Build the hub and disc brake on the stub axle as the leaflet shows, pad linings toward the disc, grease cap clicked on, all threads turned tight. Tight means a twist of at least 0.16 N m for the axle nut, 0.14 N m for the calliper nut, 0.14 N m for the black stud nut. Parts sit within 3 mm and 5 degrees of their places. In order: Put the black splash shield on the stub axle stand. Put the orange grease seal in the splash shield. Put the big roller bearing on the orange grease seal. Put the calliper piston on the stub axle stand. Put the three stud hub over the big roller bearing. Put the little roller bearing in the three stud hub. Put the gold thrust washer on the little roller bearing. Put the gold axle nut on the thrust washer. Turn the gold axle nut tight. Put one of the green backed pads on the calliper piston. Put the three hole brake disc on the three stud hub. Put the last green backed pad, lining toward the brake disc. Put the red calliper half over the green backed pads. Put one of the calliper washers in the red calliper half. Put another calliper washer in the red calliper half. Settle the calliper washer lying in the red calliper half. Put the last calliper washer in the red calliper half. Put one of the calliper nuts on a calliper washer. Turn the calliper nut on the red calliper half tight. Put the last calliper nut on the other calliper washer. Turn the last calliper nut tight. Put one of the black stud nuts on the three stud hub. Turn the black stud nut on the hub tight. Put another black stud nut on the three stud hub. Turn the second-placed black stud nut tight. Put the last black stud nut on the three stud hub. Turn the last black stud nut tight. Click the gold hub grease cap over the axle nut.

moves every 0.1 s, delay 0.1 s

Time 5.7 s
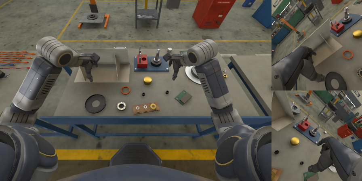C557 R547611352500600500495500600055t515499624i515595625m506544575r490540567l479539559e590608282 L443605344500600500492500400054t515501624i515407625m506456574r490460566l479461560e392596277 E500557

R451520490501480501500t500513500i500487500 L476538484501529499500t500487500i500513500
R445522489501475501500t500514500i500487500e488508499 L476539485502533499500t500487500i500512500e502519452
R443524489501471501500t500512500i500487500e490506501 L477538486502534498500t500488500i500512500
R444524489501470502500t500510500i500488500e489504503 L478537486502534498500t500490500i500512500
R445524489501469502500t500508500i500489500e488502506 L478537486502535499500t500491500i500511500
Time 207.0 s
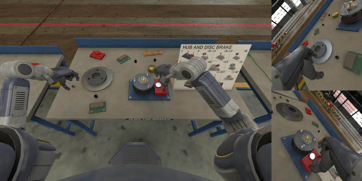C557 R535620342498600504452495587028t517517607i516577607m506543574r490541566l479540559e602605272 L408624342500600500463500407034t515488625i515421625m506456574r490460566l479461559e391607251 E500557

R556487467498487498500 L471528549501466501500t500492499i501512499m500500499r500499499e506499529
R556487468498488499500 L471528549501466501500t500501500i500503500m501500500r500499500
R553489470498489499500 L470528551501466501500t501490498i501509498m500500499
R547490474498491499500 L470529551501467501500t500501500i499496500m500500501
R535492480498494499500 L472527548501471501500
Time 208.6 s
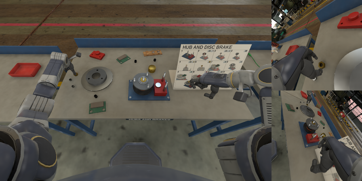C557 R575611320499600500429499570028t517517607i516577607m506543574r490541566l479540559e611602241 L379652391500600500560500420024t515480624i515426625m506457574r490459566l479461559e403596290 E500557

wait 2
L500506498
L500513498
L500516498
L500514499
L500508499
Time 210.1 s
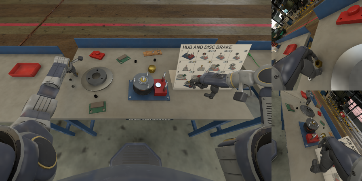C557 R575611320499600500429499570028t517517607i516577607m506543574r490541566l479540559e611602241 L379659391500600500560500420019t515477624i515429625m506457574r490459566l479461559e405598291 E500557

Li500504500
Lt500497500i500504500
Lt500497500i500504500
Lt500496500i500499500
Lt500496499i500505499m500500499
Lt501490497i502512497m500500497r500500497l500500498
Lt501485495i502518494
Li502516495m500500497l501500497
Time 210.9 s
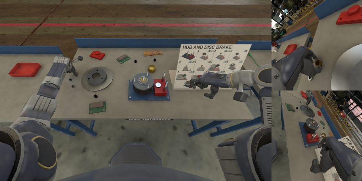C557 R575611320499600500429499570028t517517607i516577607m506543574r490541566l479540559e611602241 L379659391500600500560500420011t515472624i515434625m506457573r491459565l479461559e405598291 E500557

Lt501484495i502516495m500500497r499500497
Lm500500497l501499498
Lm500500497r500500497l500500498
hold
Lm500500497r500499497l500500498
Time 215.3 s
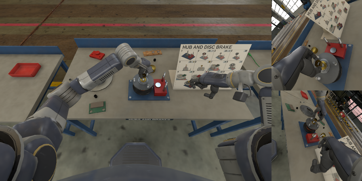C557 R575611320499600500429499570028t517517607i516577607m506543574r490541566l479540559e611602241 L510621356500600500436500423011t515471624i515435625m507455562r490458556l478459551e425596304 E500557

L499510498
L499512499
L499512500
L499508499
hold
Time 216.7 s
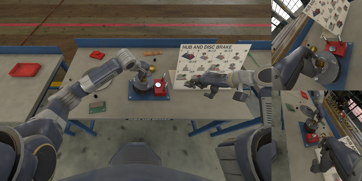C557 R575611320499600500429499570028t517517607i516577607m506543574r490541566l479540559e611602241 L509627356501600500436501423015t515474624i515432625m507455562r490458556l478459551e425599302 E500557

L491500506
Lt500501500m500500502r500501501l500501501
L497499500i500499500m500501506r500503503l500501504
Lt500502500m500500507r500501506l500501503
Lm500501504r500501505l501501506
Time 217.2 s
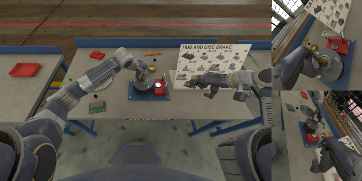C557 R575611320499600500429499570028t517517607i516577607m506543574r490541566l479540559e611602241 L506628358500600500436500423015t515474624i515432625m507456565r490459558l478460553e424599302 E500557

Lm500500502l501501504
Lm500500502r500500502l501501504
L498499498r500500502
L495499495m500500502r500500502
L502499487m500500502r500500502
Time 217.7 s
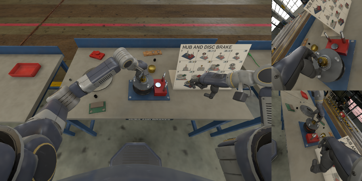C557 R575611320499600500429499570028t517517607i516577607m506543574r490541566l479540559e611602241 L506628358500600500436500423017t515476624i515431625m507456570r490460564l479461559e423599301 E500557

L518499478m499500502
L526499481m499500502e514498507
L523500495m500500502
L505499513t500500501
L483499524
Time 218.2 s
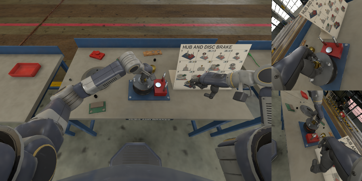C557 R575611320499600500429499570028t517517607i516577607m506543574r490541566l479540559e611602241 L514628352499600501436500423018t515476624i515430625m506457573r490460565l479461560e427599303 E500557

L471500518
L473500503
L493500485
L517499474
L527499480e514498506
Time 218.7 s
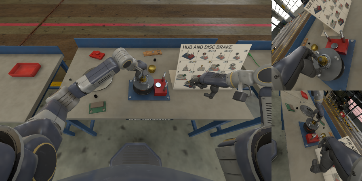C557 R575611320499600500429499570028t517517607i516577607m506543574r490541566l479540559e611602241 L506628356500600500436500423018t515476625i515430625m507457574r490460565l479461560e424600301 E500557

L525500494
L505499513
L482499525
L471500519
L474500503
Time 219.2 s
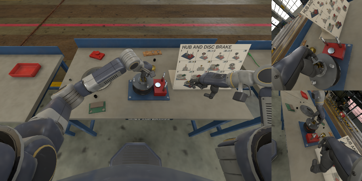C557 R575611320499600500429499570028t517517607i516577607m506543574r490541566l479540559e610602241 L511628357499600500436499423021t519479625i515430625m507457574r490460565l479461560e427598304 E500557

L493500484
L516499474
L527499480e514498507
L525500494
L505499513
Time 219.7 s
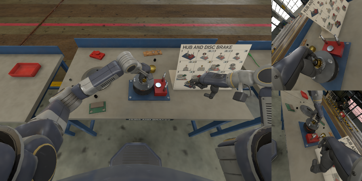C557 R575611320499600500429499570028t517517607i516577607m506543574r490541566l479540559e611602240 L512628352500600500436500423019t515476625i514428626m507457574r490460565l479461560e426600302 E500557

L482499525
L471499519
L473499503
L493500484
L517500474
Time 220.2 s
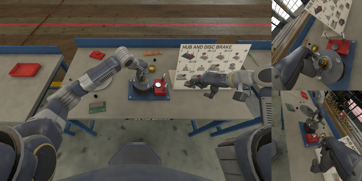C557 R575611320499600500429499570028t517517607i516577607m506543574r490541566l479540559e611602241 L506628358500600500436500423018t515477625i515430625m507457574r490460565l479461560e424599302 E500557

L527499480e514498506
L524500494
L505499513
L482499524
L471499519
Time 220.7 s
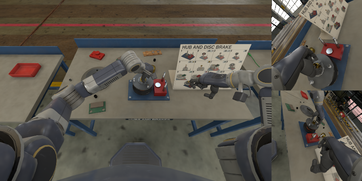C557 R575611320499600501429499570028t517517607i516577607m506543574r490541566l479540559e610602241 L514628355499600500436500423018t515476625i515430625m507457574r490460565l479461560e428599304 E500557

L474499503t496497499
L494500484t498497499
L517500474
L526499480e514499506
L524500495e515493510
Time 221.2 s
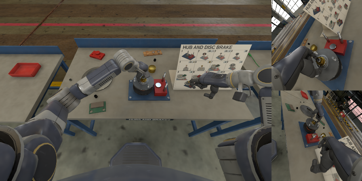C557 R576611320499600500429499570028t517517607i516577607m506543574r490541566l479540559e611602240 L509628354500600501436501423020t515476624i514426626m507456574r490460565l479461560e425601301 E500557

L505499514
L482499524
L471499518
L474499503
L493500485
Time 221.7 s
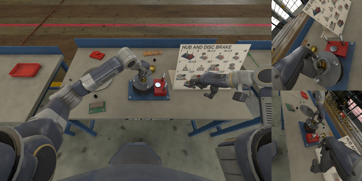C557 R575611320499600500429499570028t517517607i516577607m506543574r490541566l479540559e610602241 L508628359499600500436500423020t516479625i515430625m507457574r490460565l479461560e425599303 E500557

L516500474
L527499479e514499506
L525500494
L505499514
L482499525
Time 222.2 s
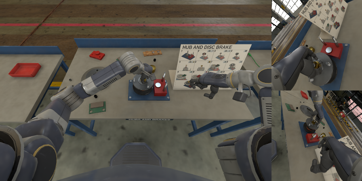C557 R575611320499600500429499570028t517517607i516577607m506543574r490541566l479540559e610602241 L514628352499600501436500423018t515476624i515430625m507457574r490460565l479461560e428599303 E500557

L471499518
L473499503
L493500485
L517500474e505503500
L527500479
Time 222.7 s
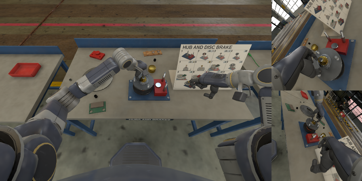C557 R575611320500600500429499570028t517517607i516577607m506543574r490541566l479540559e611602241 L506628356500600500436500423018t515476624i515430625m507457574r490460565l479461560e424600300 E500557

L524500494
L505499513
L482499525
L471499519
L474499503
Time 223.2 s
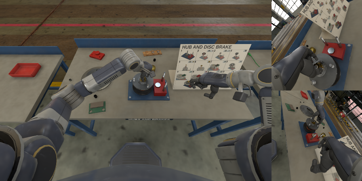C557 R575611320499600500429499570028t517517607i516577607m506543574r490541566l479540559e610602241 L511628357499600500436499424021t519479625i515430625m507457574r490460565l479461560e427599304 E500557

L494500484
L516500474e505503500
L526499480
L524500495
L505499513
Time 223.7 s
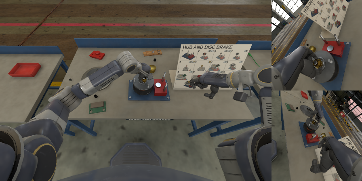C557 R575611320499600500429499570028t517517607i516577607m506543574r490541566l479540559e611602241 L512628352500600500436500423019t515476624i514428626m507457574r490460565l479461560e426600302 E500557

L482499524
L471499518
L474499503
L494500485
L517500474e505502500
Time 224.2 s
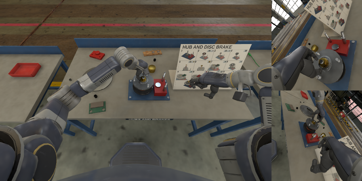C557 R575611320499600500429499570028t517517607i516577607m506543574r490541566l479540559e611602241 L506628358500600500436500423018t515477624i515430625m507457574r490460565l479461560e424599301 E500557

L527499479
L524500495
L503499512
L477499519
L469499516
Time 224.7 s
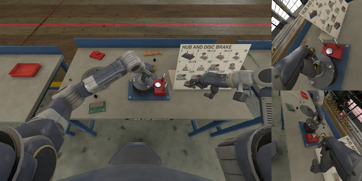C557 R575611320499600500429499570028t517517607i516577607m506543574r490541566l479540559e610602241 L514628354499600500436500423018t515476624i515430625m507457574r490460565l479461560e428599304 E500557

L481499509
hold
hold
L500499498500500500500
L497499497
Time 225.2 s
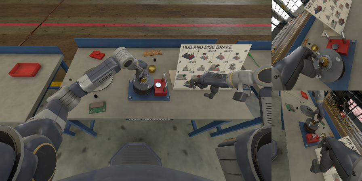C557 R575611320499600500429499570028t517517607i516577607m506543574r490541566l479540559e611602241 L506628359500600500436500423018t515476624i515430625m507457574r490460565l479461560e424599302 E500557

L493500494
L501500487
L518500478
L527499481e514498507
L523500495
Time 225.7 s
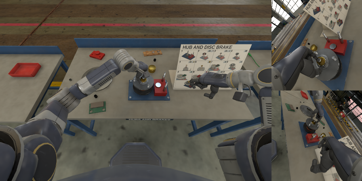C557 R576611320499600500429499570028t517517607i516577607m506543574r490541566l479540559e611602241 L509628354500600500436500423020t515476624i514426626m507456574r490460565l479461560e425601301 E500557

L505499513
L482499524
L471499519
L474499504
L493500484
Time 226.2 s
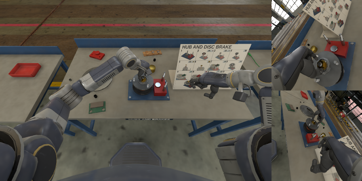C557 R575611320499600500429499570028t517517607i516577607m506543574r490541566l479540559e611602241 L508627359500600500436500423020t516479625i515430625m507457574r490460565l479461560e425599303 E500557

L516500473
L527499480e514498506
L525500495
L505499514
L482500524
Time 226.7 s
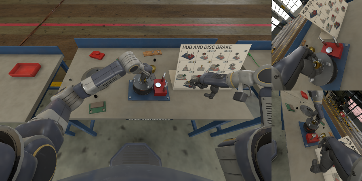C557 R575611320499600500429499570028t517517607i516577607m506543574r490541566l479540559e610602241 L514628353500600500436500423018t515476624i515430625m507457574r490460565l479461560e428599303 E500557

L471499518
L473499503
L493500485
L517499474
L527499479e514499506
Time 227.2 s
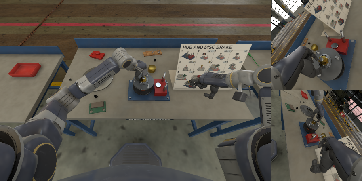C557 R575611320499600500429499570028t517517607i516577607m506543574r490541566l479540559e611602241 L506628356500600500436500423018t515476624i515430625m507457574r490460565l479461560e424600300 E500557

L524500494e515493510
L505499514
L482499525
L471499518
L474499503
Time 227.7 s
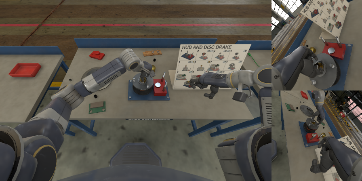C557 R575612320499600501429499570028t517517607i516577607m506543574r490541566l479540559e610602241 L511628357499600500436499423021t519480625i515430625m507457574r490460565l479461560e427599304 E500557

L494500485
L516500474
L526499479
L524500494
L505499514e506491509
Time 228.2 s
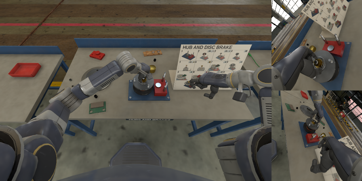C557 R576611320499600500429499570028t517517607i516577607m506543574r490541566l479540559e611602240 L510628353500600500436500423021t515476624i514424626m507457574r490460565l479461560e427601301 E500557

L482499525
L471499518
L475499503
L494500484
L517499473
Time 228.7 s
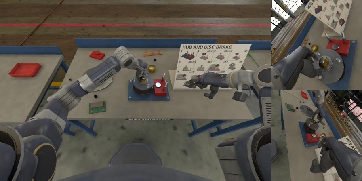C557 R575611320499600500429499570028t517517607i516577607m506543574r490541566l479540559e611602241 L506628359500600500436500423018t515477624i515430625m507457574r490460565l479461560e424599301 E500557

L526499480
L523500496
L505499514e506491509
L482499524
L471500518
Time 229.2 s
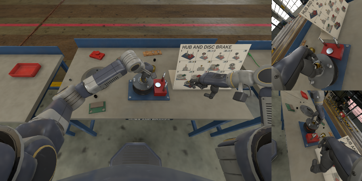C557 R575611320499600501429499570028t517517607i516577607m506543574r490541566l479540559e610602241 L514628355499600500436500423018t515476624i515430625m507457574r490460565l479461560e428599304 E500557

L475499503
L494500484
L516499473
L526499479
L524500495
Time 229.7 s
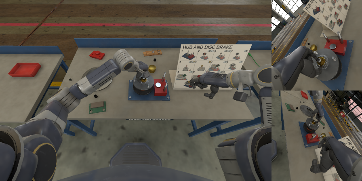C557 R576611320499600500429499570028t517517607i516577607m506543574r490541566l479540559e611602241 L509628354500600501436500423020t515476624i514425626m507457574r490460565l479461560e425601300 E500557

L503499512
L477499520e488494500
L469500517
L482499508
hold
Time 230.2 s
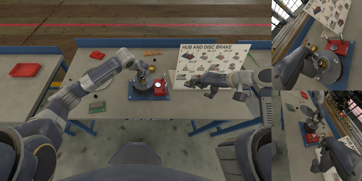C557 R575611320499600500429499570028t517517607i516577607m506543574r490541566l479540559e611602241 L507628358500600500436500423018t515477624i515430625m507457574r490460566l479461560e424599302 E500557

L501499498
hold
R499499499
Lt500503500i500497500
hold
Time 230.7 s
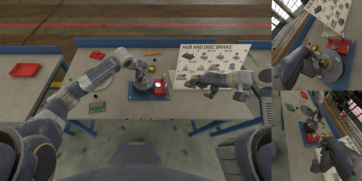C557 R575611320499600500429499570028t517517607i516577607m506543574r490541566l479540559e611602241 L506628359500600500436500423018t515476624i515430625m507457574r490460566l479461560e423599302 E500557

L499499499
hold
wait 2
L499499499500499500500
L501499497500495500500
L504500495500489500500
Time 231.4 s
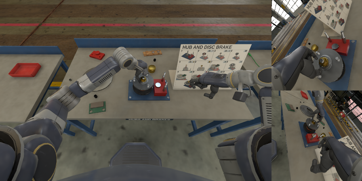C557 R575611320499600500429499570028t517517607i516577607m506543574r490541566l479540559e611602241 L506628359500600500436500423022t515479624i515427625m507456574r490460566l479461560e424599302 E500557

L507501493500482500500
L507500493500478500500
L507500493500480500500
L505500494501485500500
L502500496501492500500
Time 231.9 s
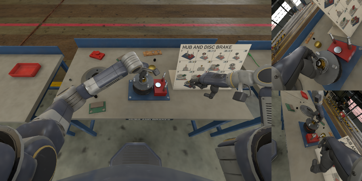C557 R575611320499600500429499570028t517517607i516577607m506543574r490541566l479540559e611602241 L510628356500600500463500407022t515479624i515427625m507456574r490460566l479461560e430601302 E500557

L500501498
hold
hold
hold
Lt500495500i500505500
hold
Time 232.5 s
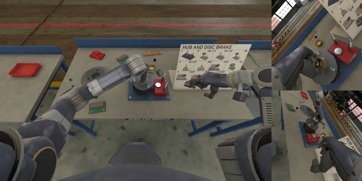C557 R575611320499600500429499570028t517517607i516577607m506543574r490541566l479540559e611602241 L510629355500600500470500405022t515479624i515427625m507456574r490460566l479461560e432602302 E500557

Lt500495500i500505500
Lt500496500i500505500
Lt500496500i500505500
Lt500496500i500501500
Lt501492498i501509497
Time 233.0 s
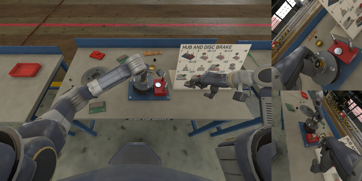C557 R575611320499600500429499570028t517517607i516577607m506543574r490541566l479540559e611602241 L510628355500600500470500405012t515472625i515433626m507456574r490460566l479461560e432602302 E500557

Lt503475491i505526490m500500497r500499498l500499498
Lt505461481i508539480r500500497l501500497
Lt505458479i507541477m500500497r500500497l501500497
Li506542476m500500497r500500497l501499497
Lt505459479m500500497r500500497l501499497
Lm500500497r500500497
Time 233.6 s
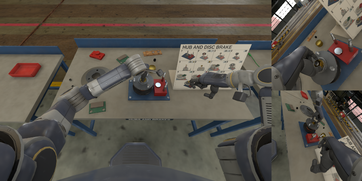C557 R575611320499600500429499570028t517517607i516577607m506543574r490541566l479540559e611602241 L510629355500600500470500405009t515470624i516435625m507456570r490460561l479460556e432602302 E500557

Lm500500497r500499497l500500498
hold
L499499499500506500500m500500497r500499498l500500498
L499499499500516500500e489496501
L499499499500523500500
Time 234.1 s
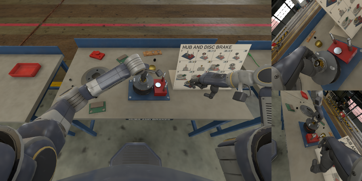C557 R575611320499600500429499570028t517517607i516577607m506543574r490541566l479540559e611602241 L510629355500600500463500407009t516470624i515435625m507456565r490459558l479460553e431602302 E500557

L499499499500525500500m500499498r500499499l500499499
L500499499500526499500
L501499499500526499500
L501499498500526500500t500460479r499499499l500499499
L501499498500526500500
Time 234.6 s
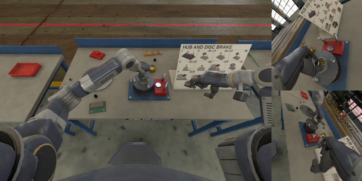C557 R575611320499600500429499570028t517517607i516577607m506543574r490541566l479540559e611602241 L510628356500600500426500433009t522469624i515435625m507455563r490458557l478459551e425599302 E500557

L502498498500521499500t496460479
L502498497500511499500e499494503
hold
Lt493461479
L502498497499501500500
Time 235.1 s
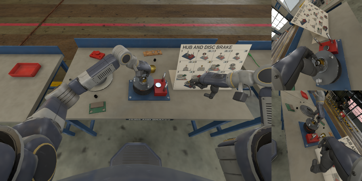C557 R575611320499600500429499570028t517517607i516577607m506543574r490541566l479540559e611602240 L510629356500600501412500452009t524469624i515435625m507455563r490457556l478458551e424597303 E500557

Lt492461479
hold
L500499499500500500500t491461479i509543475
hold
hold
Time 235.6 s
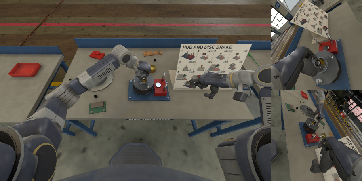C557 R575611320499600500429499570028t517517607i516577607m506543574r490541566l479540559e611602241 L510629356500600500413500451009t524469624i515435625m507455563r490457556l478458551e424597303 E500557

Lt490461479
L499500499500500500500
hold
Lt489461479i508544474
hold
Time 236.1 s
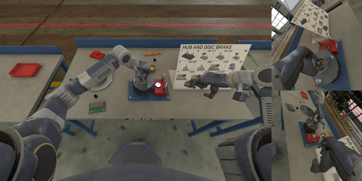C557 R575611320499600500429499570028t517517607i516577607m506543574r490541566l479540559e611602241 L510629356500600500413500451009t522469624i515435625m507455563r490457556l478458551e423597303 E500557

L500499500t494470487i506533485
L501499499500501500500t497491498i502511498
L502498497500502500500t500501500i500499500
Lt500501500i500497500
Lt500502499i500496499
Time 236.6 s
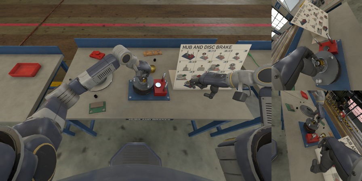C557 R575611320499600500429499570028t517517607i516577607m506543574r490541566l479540559e611602241 L510628355500600500412500452012t522472624i515433625m507455563r490457556l478458551e424597303 E500557

Lt500503500i500496500m500500501
Lt496509500i500494500m500501505r500502503l500501501
Lt494507500i500497500m500501506r500502506l501502505
Li500498500m500500506r500501505l501502504
Lt496501500m499500506r500500503l501501506
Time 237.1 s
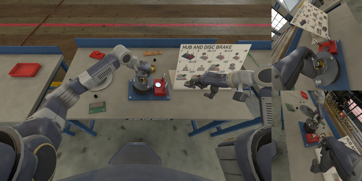C557 R575611320499600500429499570028t517517607i516577607m506543574r490541566l479540559e611602241 L510628355500600500412500452023t518480624i515427625m507456568r490459560l478460554e424597303 E500557

Lm499500505r500500502
Lm500500502r500500502l500500504
Lm500500502r500500502l500500502
Lr500500502
L499498499r500500502
L499491499
